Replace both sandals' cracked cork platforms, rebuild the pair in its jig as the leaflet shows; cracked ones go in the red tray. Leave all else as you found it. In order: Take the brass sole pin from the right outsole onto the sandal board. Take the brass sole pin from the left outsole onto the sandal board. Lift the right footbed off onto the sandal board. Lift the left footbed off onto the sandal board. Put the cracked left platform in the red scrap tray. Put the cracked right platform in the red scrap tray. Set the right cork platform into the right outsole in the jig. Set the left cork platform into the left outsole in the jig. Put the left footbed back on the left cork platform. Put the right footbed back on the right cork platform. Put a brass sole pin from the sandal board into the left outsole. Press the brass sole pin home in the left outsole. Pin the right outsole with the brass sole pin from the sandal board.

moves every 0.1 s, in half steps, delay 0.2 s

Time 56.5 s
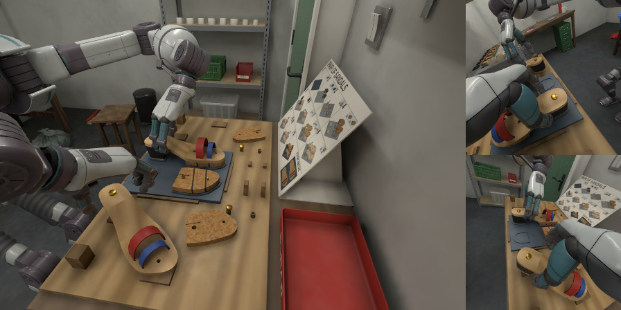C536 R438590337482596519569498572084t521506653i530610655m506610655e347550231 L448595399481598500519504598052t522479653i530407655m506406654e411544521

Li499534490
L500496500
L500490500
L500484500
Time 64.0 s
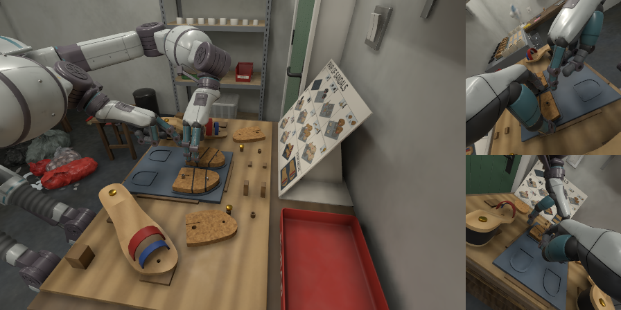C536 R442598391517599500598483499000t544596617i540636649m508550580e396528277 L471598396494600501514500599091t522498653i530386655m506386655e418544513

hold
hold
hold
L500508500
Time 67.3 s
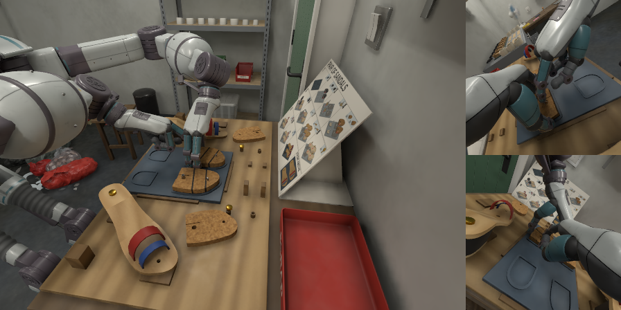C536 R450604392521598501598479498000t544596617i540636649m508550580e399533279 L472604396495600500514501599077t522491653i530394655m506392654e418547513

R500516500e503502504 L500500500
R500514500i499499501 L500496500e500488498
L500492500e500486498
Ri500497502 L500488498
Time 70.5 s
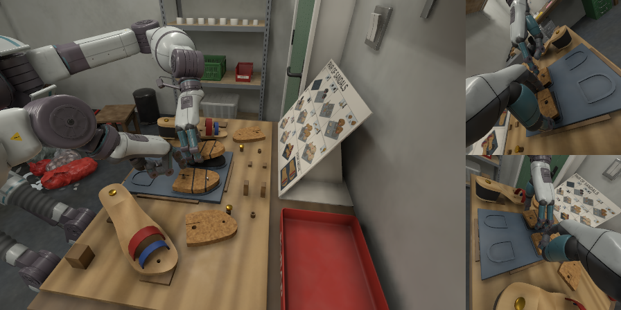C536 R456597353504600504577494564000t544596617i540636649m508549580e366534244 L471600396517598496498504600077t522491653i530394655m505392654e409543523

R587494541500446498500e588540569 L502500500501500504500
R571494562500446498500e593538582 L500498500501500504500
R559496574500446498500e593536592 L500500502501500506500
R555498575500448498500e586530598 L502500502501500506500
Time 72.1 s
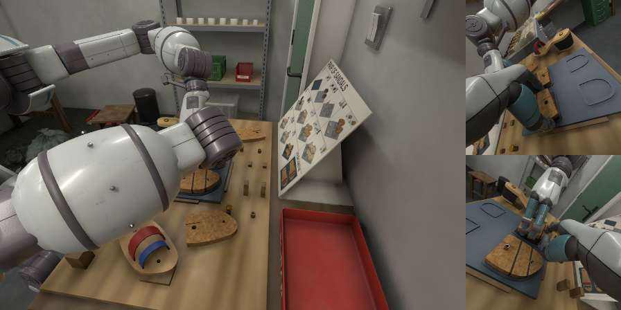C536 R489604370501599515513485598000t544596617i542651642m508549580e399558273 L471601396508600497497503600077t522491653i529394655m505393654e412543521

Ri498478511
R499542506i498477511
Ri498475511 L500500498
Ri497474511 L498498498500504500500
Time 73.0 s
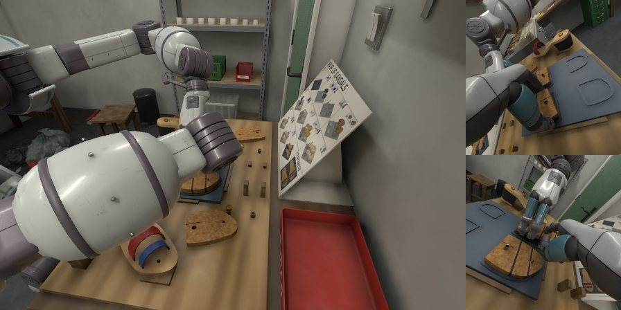C536 R489604371501598517513483598000t544596617i542649644m508550580e398560272 L471600396506600498497503600077t521491653i529394655m505393655e412544520

Ri496465511 L506492499503502516500
Ri497465511 L506496497503502514500
Ri498464510 L506500499e507492493
Ri498463510
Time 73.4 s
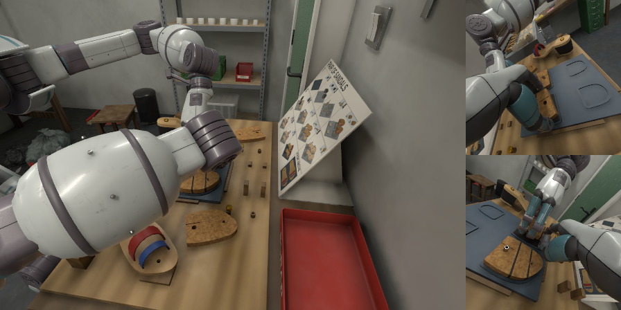C536 R489604371501598517513483598000t544596617i540645646m508549580e398560273 L470598396497600499498501600077t520490653i530394655m506392655e414543517

Ri498462510
Ri498460510
Ri498460510
Ri497459510
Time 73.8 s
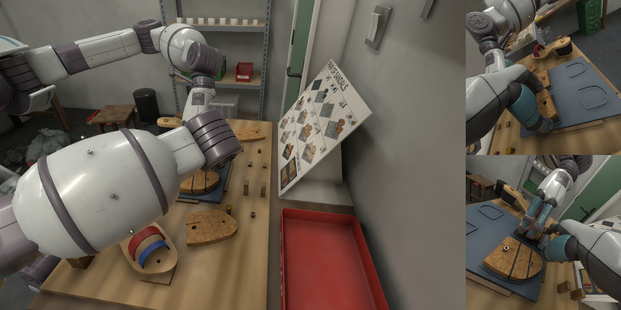C536 R489603372501598518513482598000t544596617i540644646m508549580e399560273 L470597396494600500499500600076t519490653i530394655m506392655e415542516

Lt505457493
Ri497459509
R500544498i497458509
R500528502
R501510504i497458508 Lt506457492m500517497
R502492502i497460507e515446524
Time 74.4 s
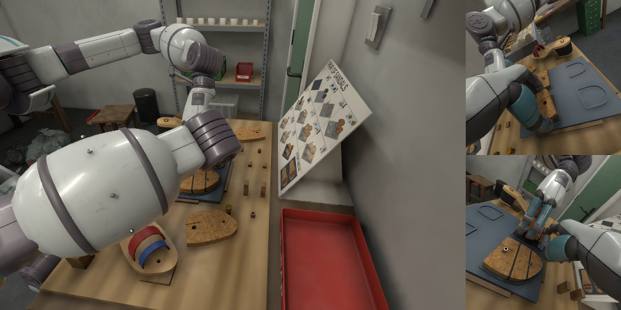C536 R489603372501598518514482597000t544596617i540641648m508549580e399560273 L470597396494600500499500600077t519490653i530394655m506392655e415542516

R502476491 L504502499
R503462481480500500500i498475503
R502452465486506499500i499490501
R496440448490510500500i501515498e477448476
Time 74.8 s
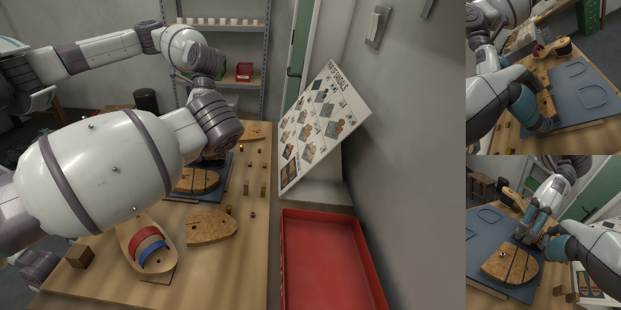C536 R490598372500599512513488598000t544596617i538612655m508550580e400554275 L471598396494600500499500600076t520490653i530394655m506392655e415543516

R483448430494514499500i502526495 L500500500
R469458420494516501500i502523495 L500498500
R452480419496520501500i501514496e437480426 L499496496
R436492422496520501500i500507498e424480419 L497488493500498500500
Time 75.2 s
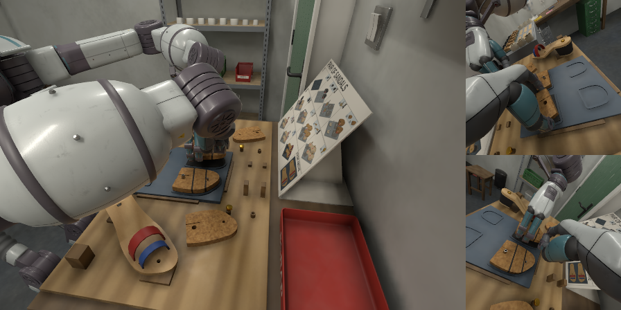C536 R489588363501600506519494598000t544595617i539621654m508549580e396545270 L471598396494600499499500600076t522490653i530394655m506393654e415542516

R418502432496520501500e413486415 L494478479500496500500e500492498
R406508444498520502500e411492419 L493470461498494498500e511484482
R404514463498520502500e416494430 L499476439498492498500e522480463
R409510481498520502500e424490445 L513480420497490496500e528474452
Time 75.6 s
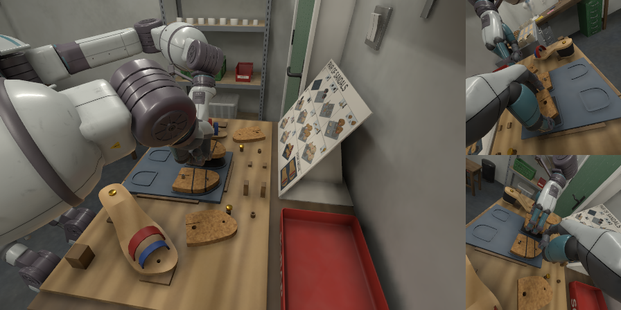C536 R477585347501600502532497595000t544595617i540636650m508549580e381541254 L471595394494600499497501600076t522490653i530394655m506393655e415541515

R418510499498516502500e442490460 L530488411497486496500e536476434
R433508513498514502500e458492473 L548492408497486496500
R456508514e477494486 L563496411497486496500
R481502508500504502500 L573498413497484494500
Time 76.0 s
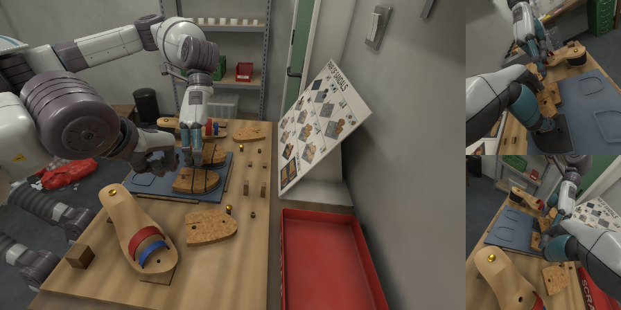C536 R458587342501600501545499589000t544595617i540636650m508549580e365540242 L473591380496600497490502600076t522490653i530394655m506393655e421537506

L576504416497484494500
L578506416495484495500
L580506418495486495500e532500409
L580504418497484494500e527496405
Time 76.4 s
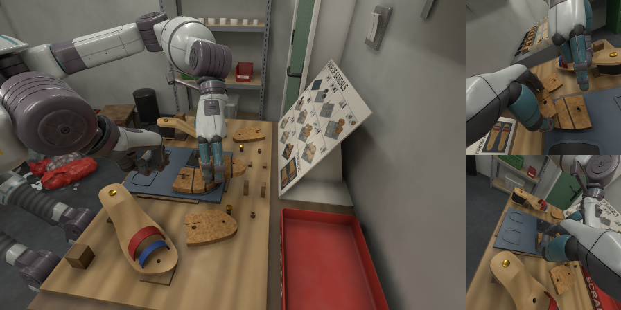C536 R452588344500600501549499587000t544595617i540636650m508550580e362539240 L486590362498600496480504598076t522490653i530394655m506393655e429534489

L578502418499484492500e525502404
L578502418497484493500e522508402
L580502420497486493500e517508397
L583504421497484493500e514508391
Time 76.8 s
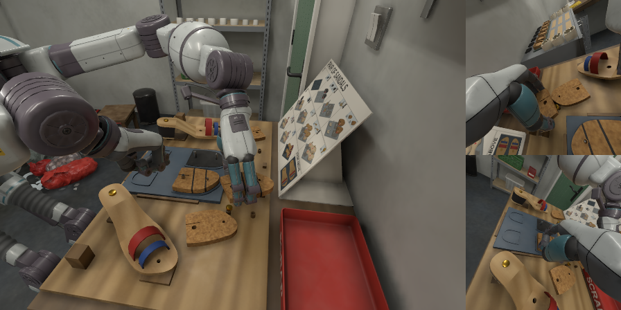C536 R452588344500600501549499587000t544595617i540636650m508550580e363539241 L502591345501600494470506595076t522490653i530394655m506393655e435535469

L586508425499484492500e508518391
R500500500 L589510432499484492500e507528385
L590516446499484492500e502532390
L591520464499486492500e496538395
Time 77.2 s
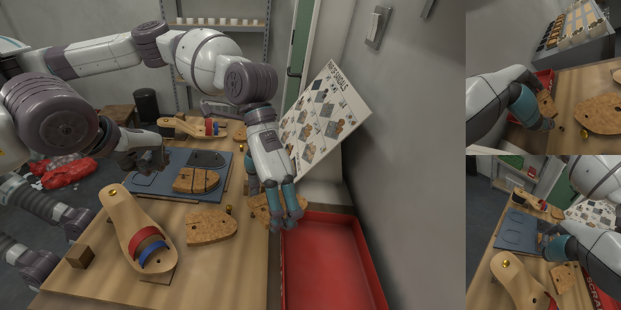C536 R453588344500600501549499587000t544595617i540636650m508550580e363539241 L518591329505600492461509592076t522490653i530394655m506393655e438538447

L585522484499486494500e491536408
L573522498499488494500e490532425
L550516505
L523508506499496496500
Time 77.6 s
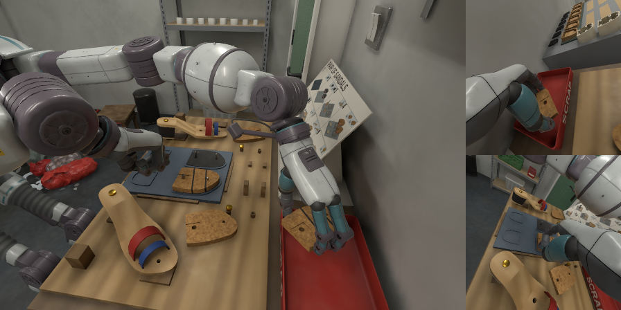C536 R453588344500600501549499587000t544595617i540636650m508550580e363539241 L535595321508599492453511587076t522490653i530394655m506393655e437545425

hold
hold
hold
hold
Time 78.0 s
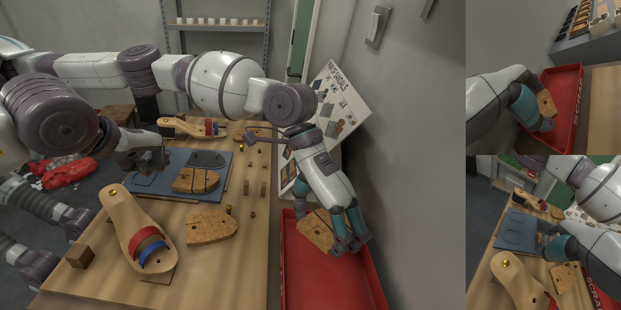C536 R453588344500600501549499587000t544595617i540636650m508550580e363539241 L542597321510599492450512586076t522490653i530394655m506393655e436548419

Rt500491512i498499501m500499507
Rt495462531i495497502m500503533
Rt488427537i492495503m499529562
Rt483413523i493495503m498565562
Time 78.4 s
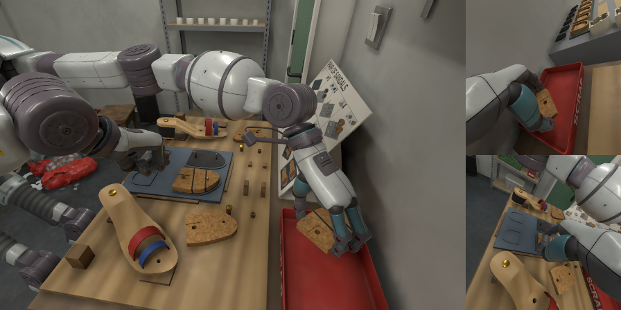C536 R453588344500600501549499587000t544594620i539636650m508549582e363539241 L542597321511599492450513585076t522490653i530394655m506393655e436548419

Rt482429504i495496502m498574537
Rt488459495m499551510
Rm500523500
hold
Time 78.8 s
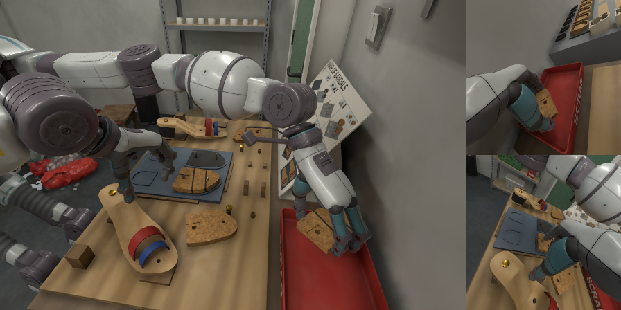C536 R452588344500600501549499587095t527503656i531631653m506607655e363539241 L542597322511599492450513585076t522490653i530394655m506393655e436548419

hold
Rm500501500 L500520500
L500540500
L502552502
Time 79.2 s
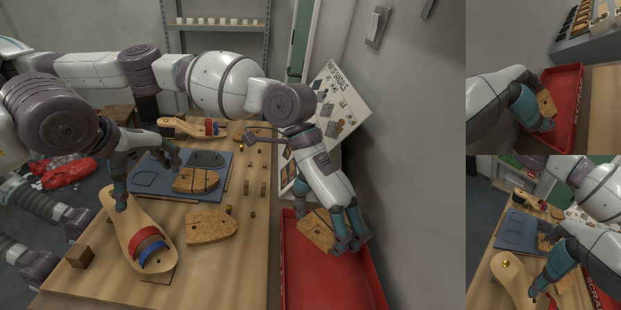C536 R452588344500600501549499587119t522486652i530630654m506630655e363539241 L542597322511599492450513585076t522490653i530394655m506393655e436548419

L502546502
L502538502498500500500
L498528500
L500514500
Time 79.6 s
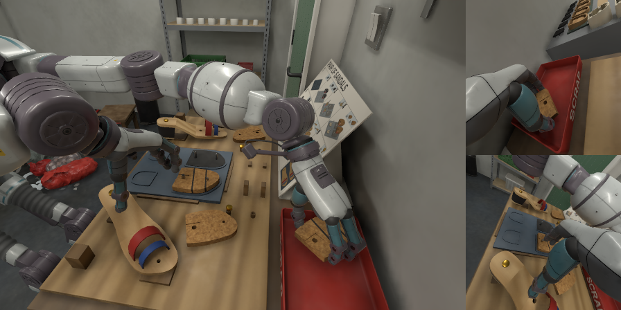C536 R453588344500600501549499587119t522486652i530630654m506630655e363539241 L542605322510599492450513585076t522490653i530394655m506393655e437553420

hold
hold
hold
L502502500500500500500
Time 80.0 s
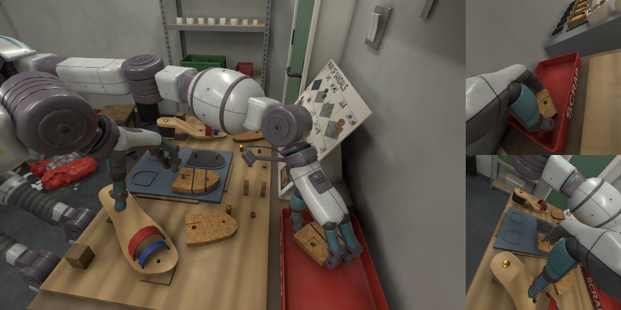C536 R452588344500600501549499587119t522486652i530630654m506630655e362539241 L542608322510599491450513585076t522490653i530394655m506393655e437555419

hold
hold
hold
L500500500500500500500
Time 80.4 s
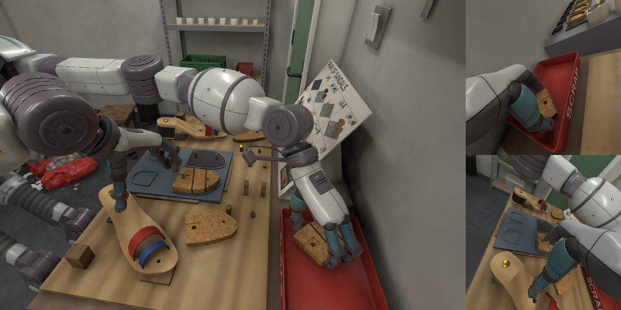C536 R452588344500600501549499587119t522486652i530630654m506630655e363539241 L542608322510599492450512586076t522490653i530394655m506393655e437555419

hold
hold
hold
hold
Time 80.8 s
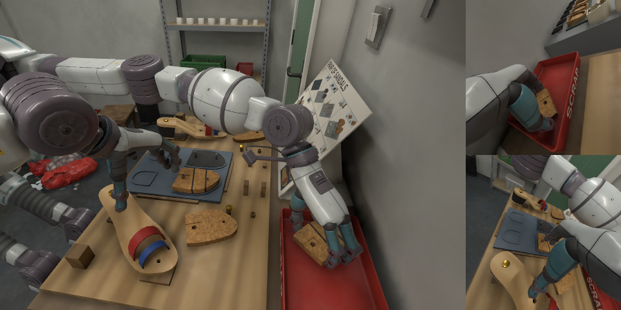C536 R452588344500600501549499587119t522486652i530630654m506630655e363539241 L542608322509599492450512586076t522490653i530394655m506393655e437555419

Lt501478498i500514499m500508499
Lt499500500i500501500m500501500
Lt500501500i500499500m500499500
hold
Lt500499500i500499500m500499500
Lt500499500i500499500m500499500
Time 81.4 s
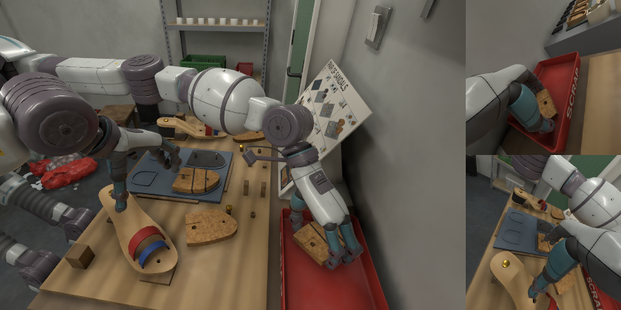C536 R452588344500600501549499587119t522486652i530630654m506630655e363539241 L542608322509599492450512586080t522493653i530393655m506392655e437555419

Lt500503500i500495500m500495500
Lt500508500i500490500m500491500
Lt500509500
Lt500507500i500497500m500497500
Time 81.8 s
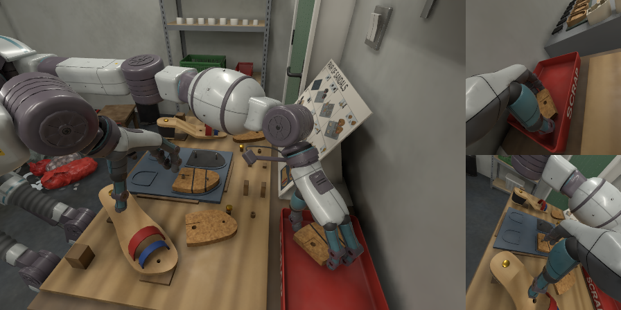C536 R452588344500600501549499587119t522486652i530630654m506630655e363539241 L542608322509599492450512586083t522494653i530390655m506389655e437555419

Li500501500m500501500
Lt499500500i500503500m500503500
Lt500499500
Lt500498500
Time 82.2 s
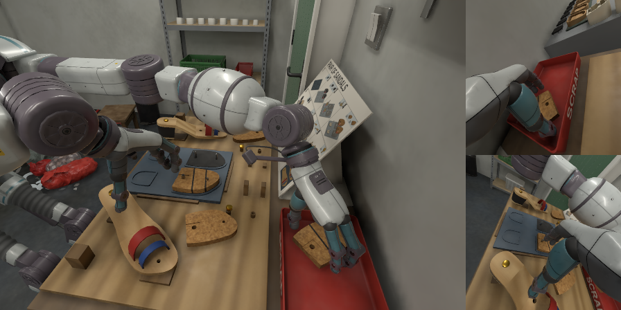C536 R452588344500600501549499587119t522486652i530630654m506630655e363539241 L542608322510599492450512586099t522503653i530383655m506383655e437555419

Lt500497500
Lt500497500
Lt500497501
L500502500498500498500
L498494500t500498500
L498480502t500497500
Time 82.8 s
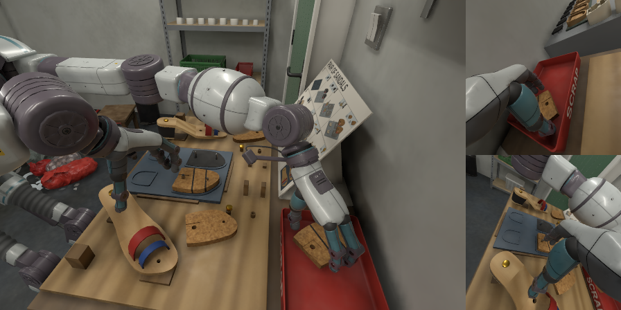C536 R452588344500600501549499587119t522486652i530630654m506630655e363539241 L542608322510599492450512586094t521500653i530385655m506385655e437555419

L496464503t500499500
L495452505
L495450505t500501500
L494450503
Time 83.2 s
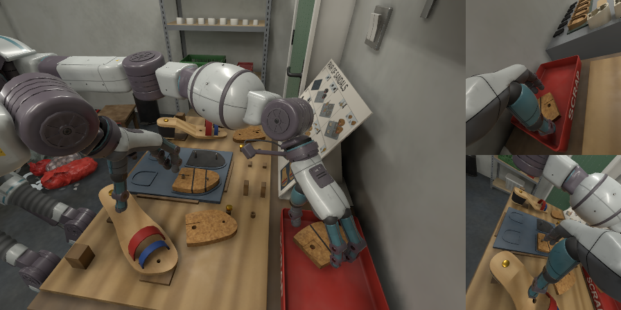C536 R453588344500600501549499587119t522486652i530630654m506630655e363539241 L542603322510599491450513585092t521498654i530385655m506385655e437553421

L496462503
L498478502
hold
hold
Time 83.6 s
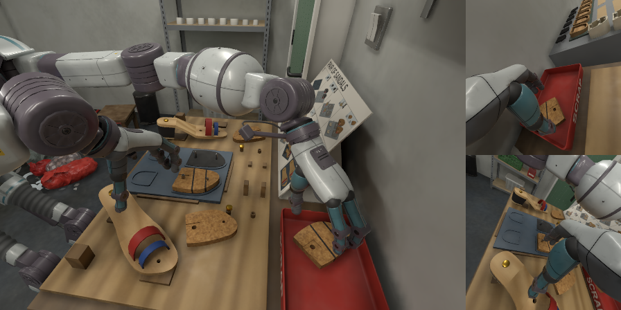C536 R452588344500600501549499587119t522486652i530630654m506630655e363539241 L540594323510599491450513585092t521498654i530385655m506385655e437548423

hold
hold
Lt521491502i501490498m500496500
Lt556459493i503470490m500482500
Lt569427473i505458481m500456494
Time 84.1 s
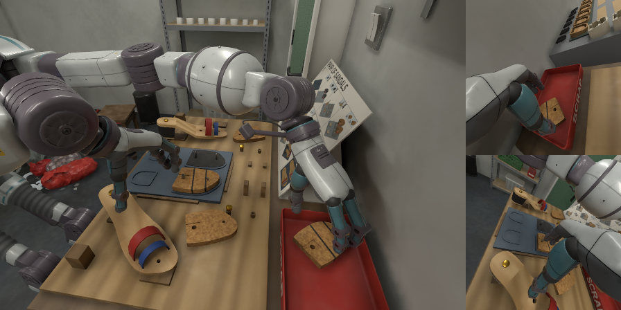C536 R452588344500600501549499587119t522486652i530630654m506630655e363539241 L541594323510599491450513585093t522498654i530385655m506385655e437547423

Lt544407450i506454471m501436475
Lt498414446i504471479m501450473
Lt479447465i502486488
Lt482479487i501493493m500494494
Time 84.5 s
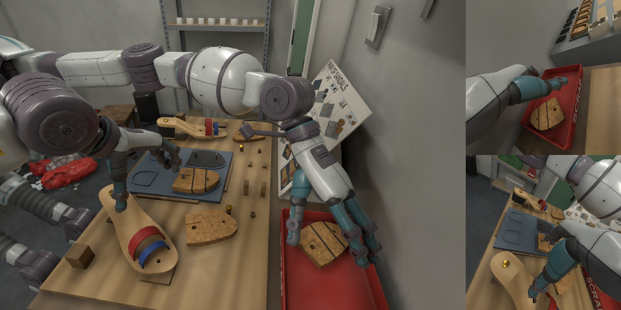C536 R452588344500600501549499587119t522486652i530630654m506630655e363539241 L541594323510599491450513585061t599412617i536334630m506326640e437547423

Lt490496501i502501501m500509508
Lt492508511i503511510m500566529
Lt486517518i503527522m501622501
Lt477523518i502532522m501616447
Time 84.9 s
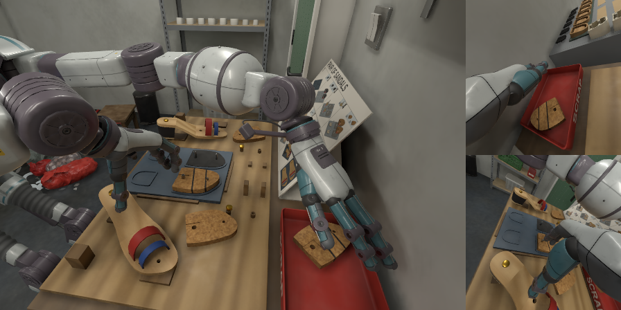C536 R452588344500600501549499587119t522486652i530630654m506630655e363539241 L541594323510599491450513585032t576376596i538327624m506321636e437547423

Lt476519511m500564430
Lt484511505i500512506
Lt493504500i500506502
Lt498503501m500500492
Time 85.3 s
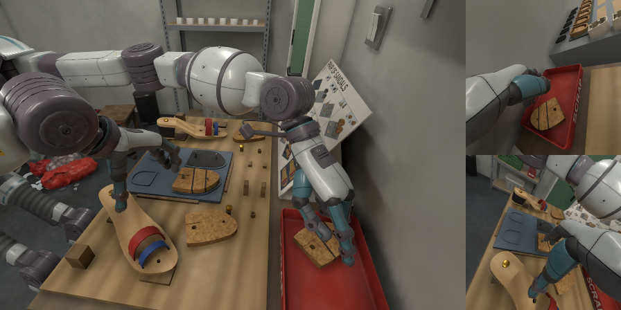C536 R452588344500600501549499587119t522486652i530630654m506630655e363539241 L541594323510599491450513585000t549400616i541360648m507451592e437547423

Rt500502501i500498501m500499500 L496498501m500499494
Rt500505501i500495501m500495500 L482490512500496500500t500502501e504474544
Rt500508501i500492501m500492500 L464478527500490500500t499501500e504452585
Rt500510501i500491500m500490500 L443470545498486498500e502432620
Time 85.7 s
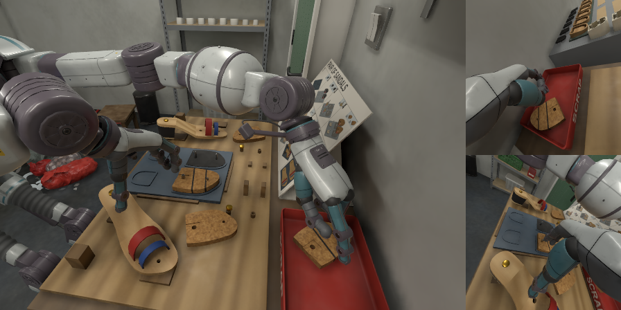C536 R453588344500600501549499587119t522487652i530628654m506629655e363539241 L540594323510599491450513585000t545404617i540364649m508450581e437547424

Rt500511501i500491500m500490500 L429468554496484499500e492422628
Ri500496500m500495500 L417480565496482501500e485420623
Ri500496500m500495500 L411482566496482503500e473416615
Rt499495499i500499500m500499500 L407490568498482502500e466420602
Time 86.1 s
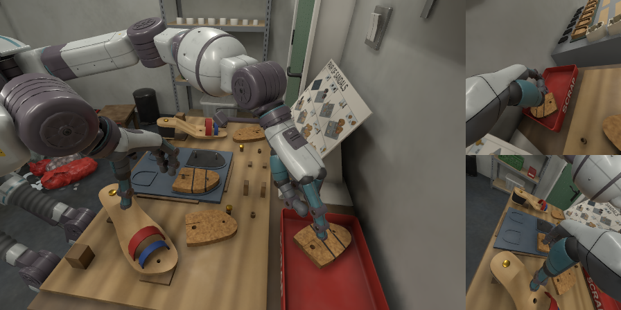C536 R452588344500600501549499587096t522500655i530616655m506617655e363540240 L529589332513599491441515579000t544404617i541364649m508450581e437535445

Rt500504501i500491501m500494500 L407488566498482502500
Rt500499499i500499500m500499500 L407490566498482502500e465458596
Rt500500499 L407492568498482502500e468480598
Rt500499499 L409492570498480500500e472508601
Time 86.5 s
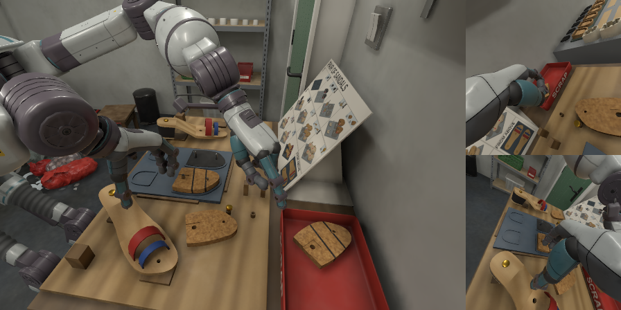C536 R452588344500600501549499587090t522502655i529610655m506613655e362539240 L510586346514599490431517571000t544404617i541364649m508450581e431518466

Rt500507501i500496500m500497500 L411490570498480500500
Rt500521501i500486500m500492499 L411492568500480500500e472516587
Rt500500499i500502500m500501500 L411490566500482500500e470518581
L409492566500480502500
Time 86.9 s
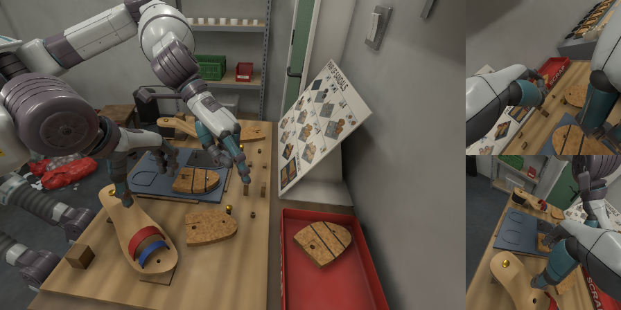C536 R453588344500600501549499587086t522505654i529610655m506612655e362539240 L492585360516598490423519560000t544404617i541364649m508450581e424517487

L409496566500480502500e469522573
Rt500496500 L408500562500480500500e472530568
L407508558500482500500e474526556
L407518548500480500500e479512539
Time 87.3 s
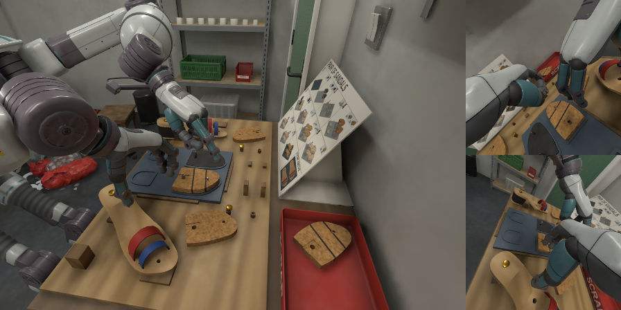C536 R452588344500600501549499587090t522503653i530613655m506614655e362539240 L473583373517598491415520549000t544404617i541364649m508450581e418521503

R504500499 L411532535500480500500e489508518
R524496498500494500500 L419548515500482500500e505508495
R548494497500488502500 L433560500500482502500
R569500509501482504500 L449562487502484502500
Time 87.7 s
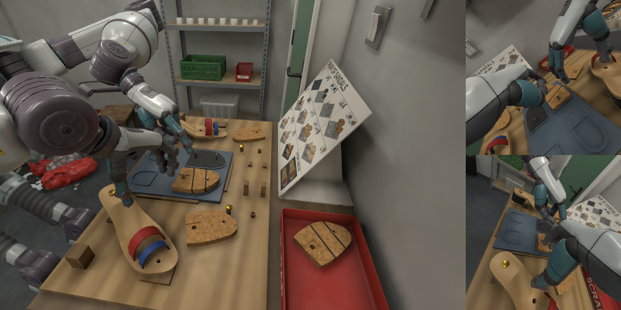C536 R453588344500600501549499587091t521502653i530614655m506614655e363539241 L455588382520598491410522537000t544404617i541364649m508450581e413525512

R579510528501480504500 L464554482502488500500
R571524554500476502500e584512566 L481532487502494500500
R556534571500476502500e582514570 L493514495
R528540582500476502500e571522564
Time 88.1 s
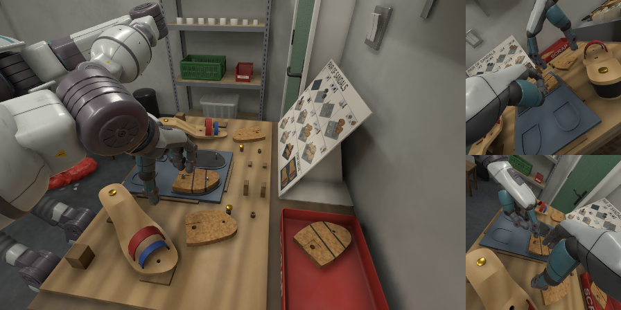C536 R466588347497600502537499593091t521502653i530614655m506614655e373542248 L445599379521598493407522528000t544404617i541364649m508450581e418528506

R503550583499478504500e557526554
R487538570500482502500
R477534553500486500500
R481520528502492500500
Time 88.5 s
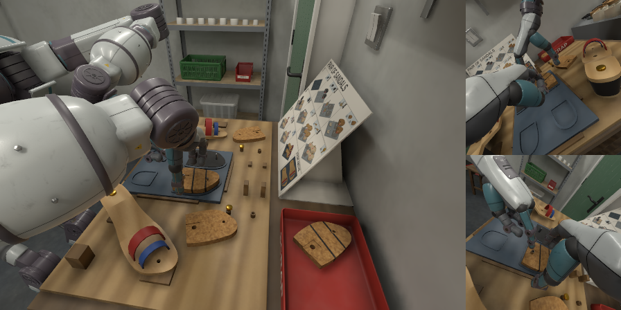C536 R471597363495600501521500598091t521502653i530614655m506614655e388546261 L445600379520598493406522528000t544405617i541364649m508450581e420529504

hold
hold
R500500500500500500500
hold
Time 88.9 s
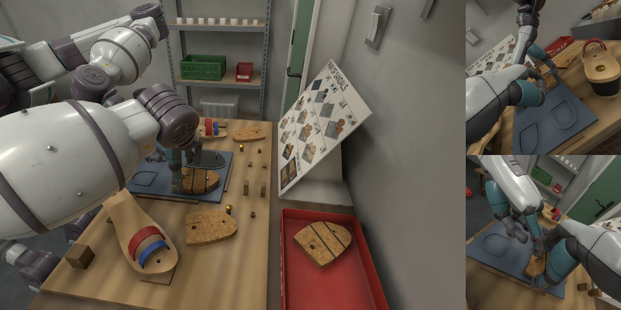C536 R468600369494600501516500599091t521502653i530614655m506614655e391548263 L444600379520598493406521528000t544405617i541364649m508450581e420529504

R498504500
R498514500
R498524498500498500500
R498528500 L500500500
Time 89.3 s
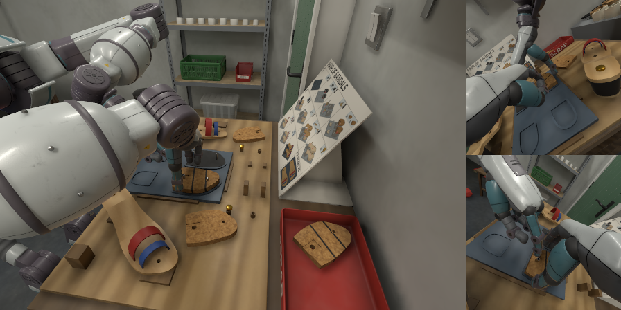C536 R468601369495600501516500599091t521502653i530614655m506614655e391548263 L445600379520598493406521528000t544405617i541364649m508450581e420529504

R500522500
hold
R500502500
hold
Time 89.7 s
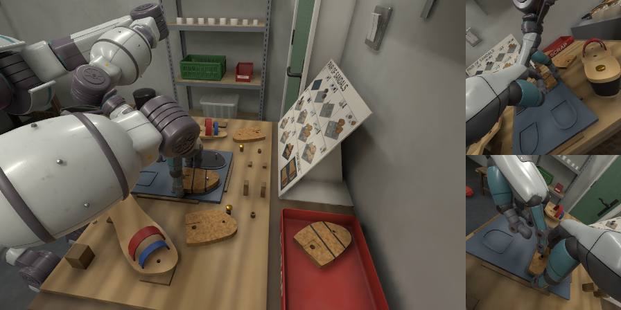C536 R468605369494600501515500599091t521502653i530614655m506614655e391551263 L445600379520598493406521528000t544405617i541364649m508450581e420529504

hold
Ri500501500
Rt500503500i500497500m500496500 L504504499
Rt500504500m500495500 L506506499
Rt500504500i500496500m500495500 L508508500
Rt500504500i500496500m500495500 L510508500
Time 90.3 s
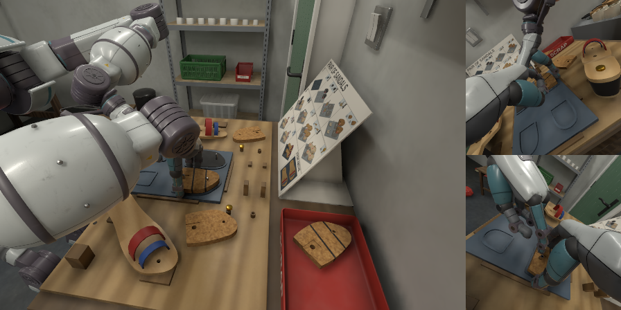C536 R468605369495600501515500599090t522503653i530613655m506613655e391551263 L445600379520598493406521528000t544405617i541364649m508450581e420529504

Rt500499500i500496500m500495500 L510508500
Ri500496500m500499500 L510508500
Ri500496500 L508508500
Ri500496500m500501500 L508506499
